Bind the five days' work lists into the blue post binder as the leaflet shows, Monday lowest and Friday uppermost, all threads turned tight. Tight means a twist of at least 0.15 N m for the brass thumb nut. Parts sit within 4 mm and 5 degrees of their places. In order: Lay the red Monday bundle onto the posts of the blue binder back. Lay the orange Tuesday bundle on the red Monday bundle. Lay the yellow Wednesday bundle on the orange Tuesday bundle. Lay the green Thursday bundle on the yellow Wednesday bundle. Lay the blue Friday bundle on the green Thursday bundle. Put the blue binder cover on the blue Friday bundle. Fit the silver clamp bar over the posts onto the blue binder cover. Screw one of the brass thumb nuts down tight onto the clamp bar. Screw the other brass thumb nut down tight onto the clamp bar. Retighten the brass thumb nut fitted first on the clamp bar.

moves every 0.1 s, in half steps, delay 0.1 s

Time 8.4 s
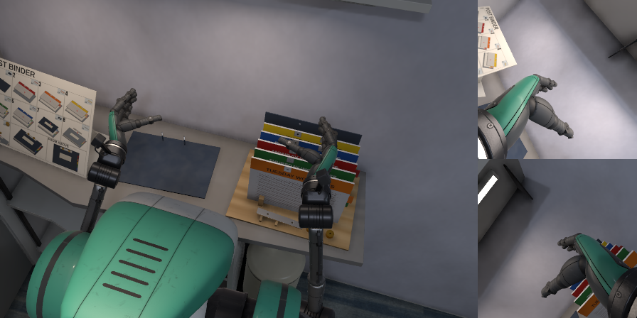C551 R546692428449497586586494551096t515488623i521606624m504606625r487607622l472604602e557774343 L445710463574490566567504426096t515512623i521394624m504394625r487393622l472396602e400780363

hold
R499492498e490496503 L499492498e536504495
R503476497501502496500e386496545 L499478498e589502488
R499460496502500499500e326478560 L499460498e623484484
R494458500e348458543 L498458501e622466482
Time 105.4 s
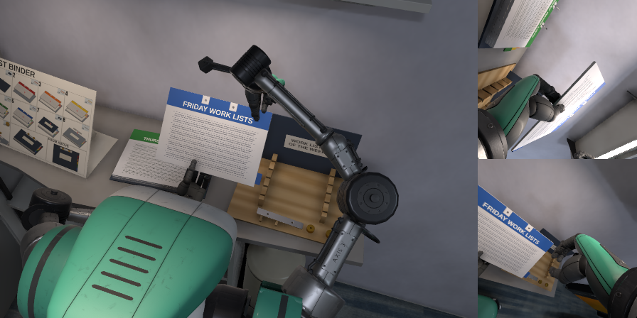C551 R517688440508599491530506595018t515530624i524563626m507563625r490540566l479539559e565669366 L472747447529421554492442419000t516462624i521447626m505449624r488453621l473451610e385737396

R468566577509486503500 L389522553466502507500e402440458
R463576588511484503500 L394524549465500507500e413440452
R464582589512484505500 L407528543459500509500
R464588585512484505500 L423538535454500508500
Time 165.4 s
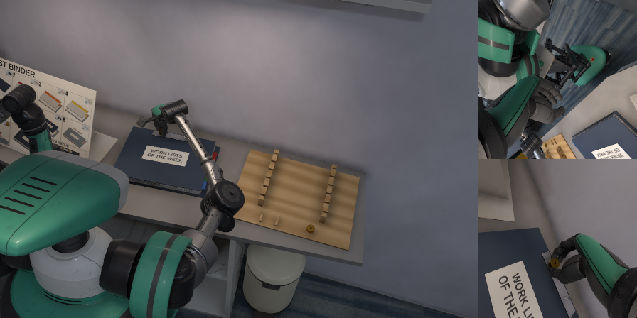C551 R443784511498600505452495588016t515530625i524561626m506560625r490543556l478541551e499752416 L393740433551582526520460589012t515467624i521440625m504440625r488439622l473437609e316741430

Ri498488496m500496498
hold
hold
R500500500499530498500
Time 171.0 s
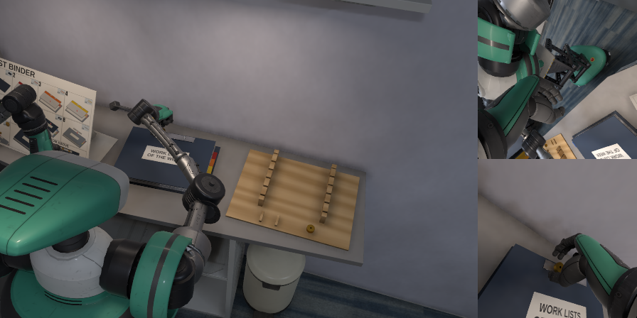C551 R438784510501600505528495596031t515524624i524570625m506570626r490541566l479539559e487751420 L393740433551582526520460589012t515467624i521440625m504440625r488439622l473437609e316741430

R525500480t500499500
R535500485t499499500m500496499e535502491
R538500488m499493498e535500491
R537500491m499492498e531500490
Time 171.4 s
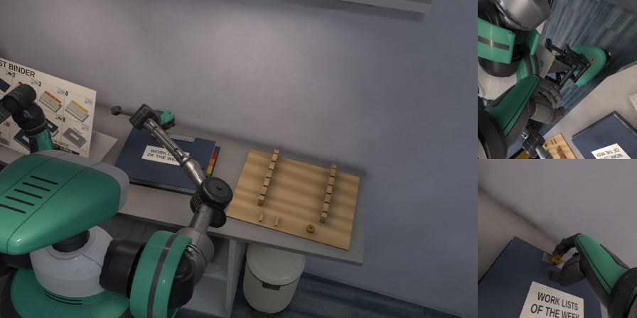C551 R442784507501600505528495596036t515523624i524573626m507575627r490541566l479539559e491752418 L393740434551582526520460589012t515467624i521440625m504440625r488439622l473437609e316742430

R528500508m499494498
R515500535i499493499m500499499
R492498549m500502500
R468498539i500499500
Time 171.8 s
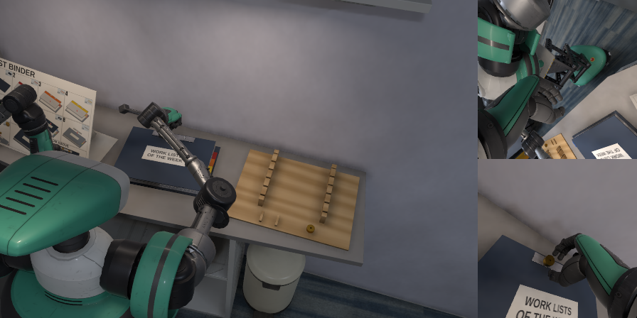C551 R447784512501600504528496596031t515523624i524569625m506569624r490541566l479539559e491750419 L393740433551582526520460589012t515467624i521440625m504440625r488439622l473437609e316741430

R452498509i500501500
R449498476t506506500
R467500462t506508500m500500501
R500500466t502502500
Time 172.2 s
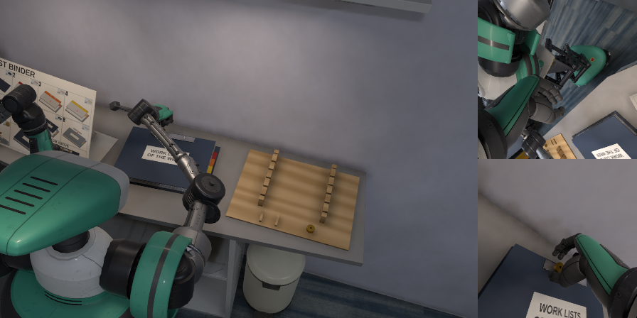C551 R438784510501600505528495596032t515524624i524570625m506571625r490541566l479539559e487751420 L393740433551582526520460589012t515467624i521440625m504440625r488439622l473437609e316741430

R525500480t500499500
R535500485t499499500m500496499
R538502488m499493498
R537500491m499492498e531500490
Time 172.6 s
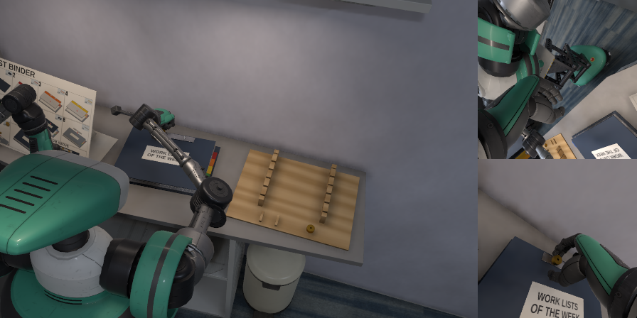C551 R442784507501600505528495596036t515523624i525573625m507575627r490541566l479539559e491752418 L393740434551582526520460589012t515467624i521440625m504440625r488439622l473437609e316741430

R530500507m500493498e514492498
R515498535i498494500m500499500
R504500545i499496500m500502501
R497498530i500499500
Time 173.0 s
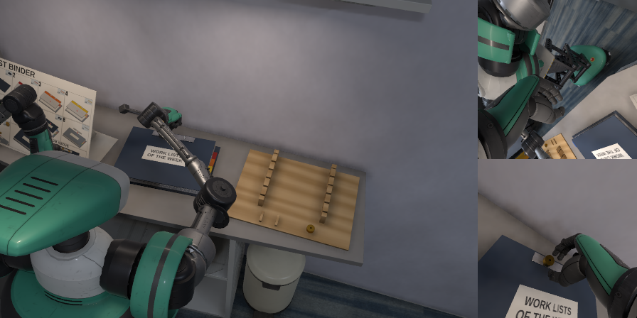C551 R447784512501600504528496596031t515523624i523570626m506569625r490541566l479539559e491750419 L393740433551582526520460589012t515467624i521440625m504440625r488439622l473437609e316741430

Ri500501500
hold
R500500500t503504500
R496500501t503505500
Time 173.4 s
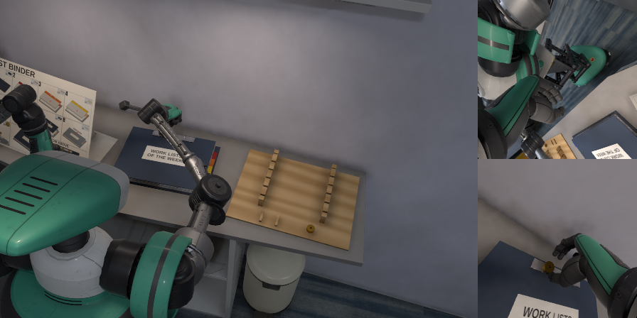C551 R447784513501600504528495596035t513520625i523570625m506570626r490541566l479539559e490750419 L393740433551582526520460589012t515467624i521440625m504440625r488439622l473437609e316741430

R479500507502500499500
R459500509502502499500t504506499
R446500490
R452500469t510510499
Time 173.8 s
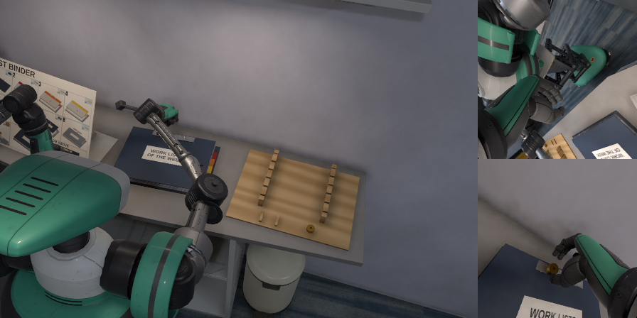C551 R441784513501600505529495596034t514522625i523570625m506570626r490541566l479539559e486750420 L393740433551582526520460589012t515467624i521440625m504440625r488439622l473437609e316741430

R482502464t504505499
R512500473t499499500
R533498483500500500500t497497501
R538500486
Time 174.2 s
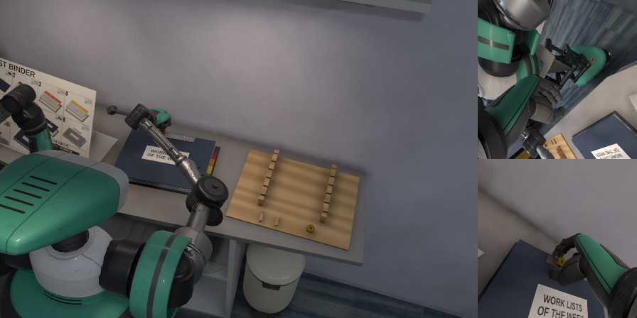C551 R440784508502600506529494596033t516525624i523570625m507576627r490541566l479539559e490752419 L393740434551582526520460589012t515467624i521440625m504440625r488439622l473437609e316741430

R536500489m499493498e534500489
R534500496m500493498
R524500522i499494499m500496498
R504500545i499493499m500500499
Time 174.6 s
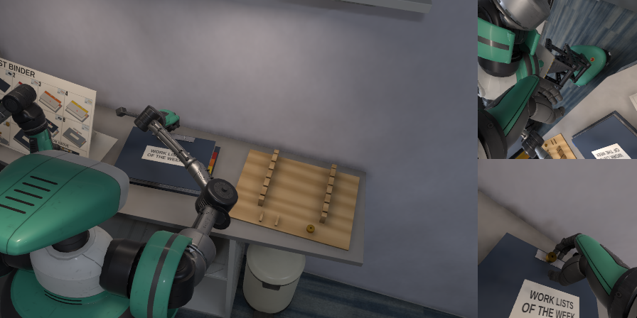C551 R447785508502600506529494596031t515523625i523571626m506569625r490541566l479539559e494752417 L393740433551582526520460589012t515467624i521440625m504440625r488439622l473437609e316741430

R479498546i500498500m500502501
R460498527m500502501
R450498493t504504499i500501500
R456500468t507508499i500501500
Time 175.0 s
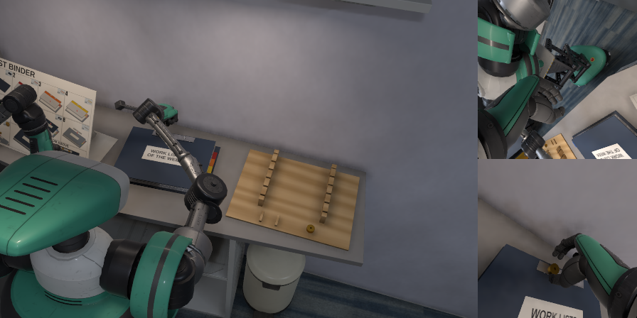C551 R441784513502600505529495596035t513520625i523569625m506570625r490541566l479539559e486750420 L393740433551582526520460589012t515467624i521440625m504440625r488439622l473437609e316741430

R484500463
R512500473t500501500
R530498482
R538500486t499499500m499495499
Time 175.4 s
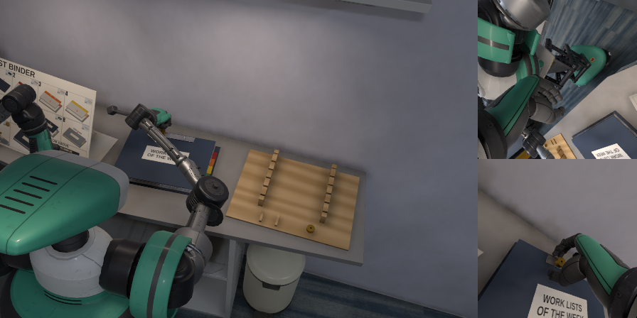C551 R440784508502600506529494596034t515524624i523570625m507577627r490541566l479539559e490752419 L393740434551582526520460589012t515467624i521440625m504440625r488439622l473437609e316741430

R536500489m499492498e533500492
R534500496m499492498
R524500522i499494499
R506498546i499493499m500501500
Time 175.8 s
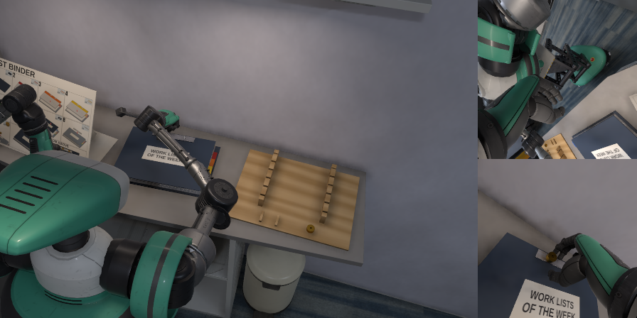C551 R447785508502600506529494596031t515523624i524571626m506568625r490541566l479539559e495752417 L393740433551582526520460589012t515467624i521440625m504440625r488439622l473437609e316742430

R479498546i500498499
R458498526
R450498493i500501500
R456500468t506508500
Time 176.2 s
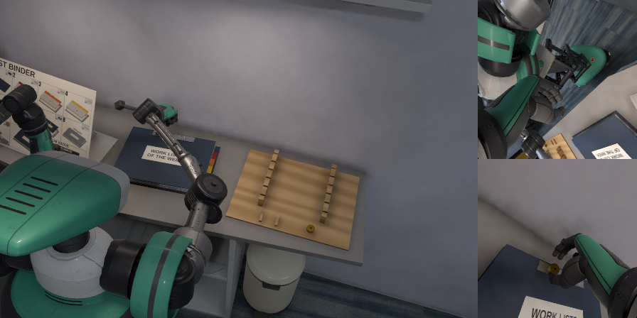C551 R441784513502600505529495596034t513520624i524569625m506570625r490541566l479539559e486750420 L393740433551582526520460589012t515467624i521440625m504440625r488439622l473437609e316742430

R484502463t503504500
R512500473t501501500
R531498484t499499500m500499500
R538500486t499499500
